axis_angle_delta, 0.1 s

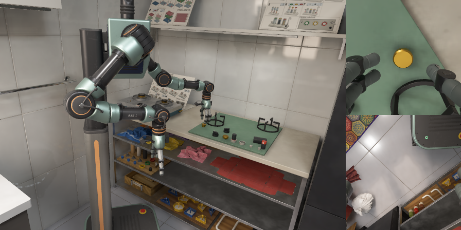R 153 -276 867, 0 0 -100, 0 100 0, 126, tips 0 -75 146, 12 74 147, -12 74 147. L 594 258 847, 0 0 -100, -3 100 0, 57, tips 0 37 145, 12 -36 146, -12 -36 146. Base. Camera -57 -1201 1446, 26 90 -34, 96 -26 5

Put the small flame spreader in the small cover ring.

right position: 0.0 0.0 0.0; index: 0.0 0.0 0.0; middle: 0.0 0.0 0.0
left position: 0.0 0.2 0.0; gripper: 5.7; thumb: 0.0 0.0 0.0; index: 0.0 0.0 0.0; middle: 0.0 -0.1 0.0
base: 0.0 0.0 0.0
